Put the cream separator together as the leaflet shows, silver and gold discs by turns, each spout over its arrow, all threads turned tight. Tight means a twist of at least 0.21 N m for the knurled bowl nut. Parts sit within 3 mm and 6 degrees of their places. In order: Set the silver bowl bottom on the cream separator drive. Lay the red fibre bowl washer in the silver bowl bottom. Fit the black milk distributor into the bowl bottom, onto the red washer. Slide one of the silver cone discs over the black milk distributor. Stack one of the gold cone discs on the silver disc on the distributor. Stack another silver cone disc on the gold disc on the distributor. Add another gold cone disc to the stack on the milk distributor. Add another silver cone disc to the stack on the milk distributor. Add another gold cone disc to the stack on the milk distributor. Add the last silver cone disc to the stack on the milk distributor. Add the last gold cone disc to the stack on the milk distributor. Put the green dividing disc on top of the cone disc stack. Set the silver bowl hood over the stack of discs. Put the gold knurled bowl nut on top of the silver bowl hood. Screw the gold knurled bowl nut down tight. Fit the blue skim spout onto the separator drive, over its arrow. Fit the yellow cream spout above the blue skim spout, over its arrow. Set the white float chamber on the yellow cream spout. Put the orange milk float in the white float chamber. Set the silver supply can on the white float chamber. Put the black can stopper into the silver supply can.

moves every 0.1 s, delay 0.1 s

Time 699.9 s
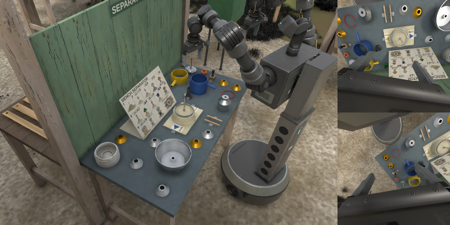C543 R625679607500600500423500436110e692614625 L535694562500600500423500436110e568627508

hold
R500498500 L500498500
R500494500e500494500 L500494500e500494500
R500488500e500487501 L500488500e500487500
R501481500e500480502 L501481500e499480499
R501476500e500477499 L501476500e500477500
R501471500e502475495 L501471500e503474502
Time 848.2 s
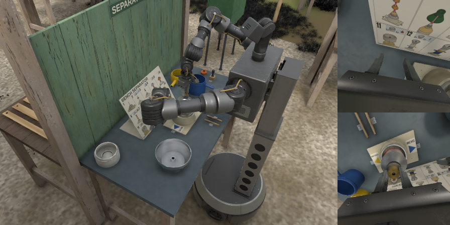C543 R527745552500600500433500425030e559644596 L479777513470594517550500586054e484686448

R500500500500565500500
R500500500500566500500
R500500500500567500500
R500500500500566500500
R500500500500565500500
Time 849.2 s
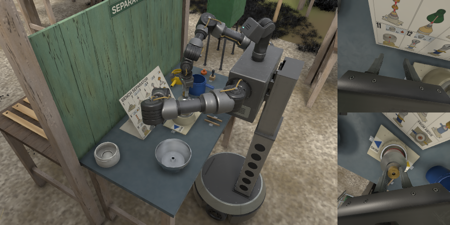C543 R527745552500600500479500598030e556655602 L479777513470594517551500586054e484686448

R500500500500565500500e500499499
R500500500500565500500e500498499
R500500500500566500500
R500500500500566500500e500499499
R500500500500566500500
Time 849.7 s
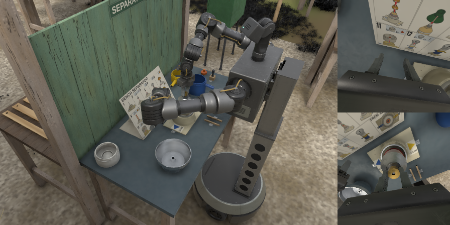C543 R527745551500600500578500563030e555656602 L479777513470594517550500586054e484686448

R500500500500565500500e501497498
R500500500500566500500e500501500
R500500500500566500500e501497499
R500500500500565500500e500500500
R500500500500566500500e500500500
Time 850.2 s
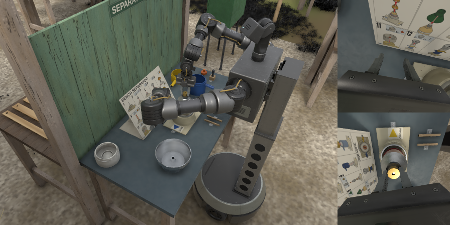C543 R527745551500600500591500458030e556656602 L479777513470594517551500586054e484686448

R500500500500566500500e500500500
R500500500500566500500
R500500500500555500500e498507503
R500500500499531500500
hold
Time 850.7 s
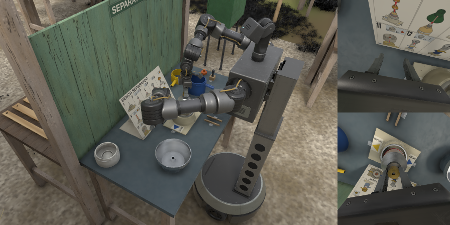C543 R527745552500600500507500400030e555657603 L479777513470594517550500586054e484686448

hold
R500500500500500500500
hold
hold
R500500500500500500513
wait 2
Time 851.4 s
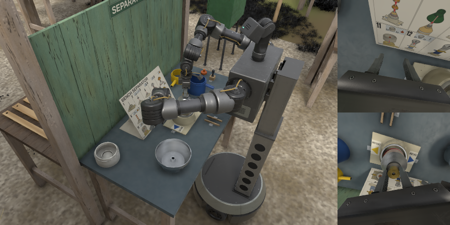C543 R527745552500600500497500400034e555658603 L479777513470594517550500586054e484686448

hold
R500500500500497500500
R500500500500478500500
R500500500500454500500e503489497
R501500500500439500500
